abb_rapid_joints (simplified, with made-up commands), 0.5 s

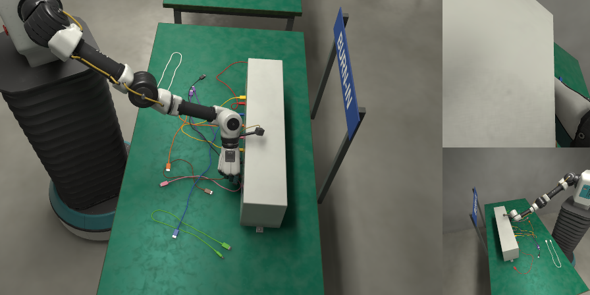R joints 37 27 27 -17 -72 113, 421 -616 39, 10 -5 -99, -54 -84 -1, 0, tips 17 36 105, 19 56 108, 7 45 63, -10 43 56, -22 42 51. Torso joints 439. Base. Camera -26 -1264 1344, 29 50 -82, 88 -47 3
MoveAbsJ [37.3,26.7,26.7,-16.7,-72.3,112.9], v10, fine, tool0;
g_MoveTo 0.0;
Set_thumb [16.8,35.7,104.8];
Set_index [18.5,56.0,108.2];
Set_middle [6.7,45.2,62.5];
Set_ring [-9.8,42.9,56.1];
Set_little [-21.9,42.1,50.9];
Set_torso [438.9];
Set_base [0.0,0.0,0.0];

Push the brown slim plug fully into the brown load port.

MoveAbsJ [38.6,26.8,25.2,-16.2,-71.7,112.0], v20, fine, tool0;
Set_thumb [20.5,53.1,95.1];
Set_index [23.5,37.1,94.2];
Set_middle [6.7,45.2,62.4];
Set_ring [-9.9,43.1,56.1];
Set_little [-21.5,42.1,50.8];
